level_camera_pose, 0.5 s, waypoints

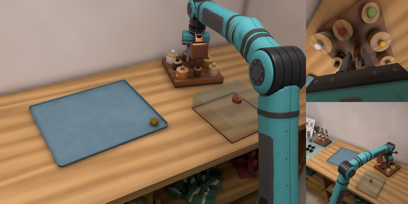R 204 673 1254, 0 100 0, 100 0 -3, 33. Base. Camera 748, 3 59 81, 100 -4 0
R551668563500600500600500497033 B500500500

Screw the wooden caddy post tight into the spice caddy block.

R551668563500600500600500506000
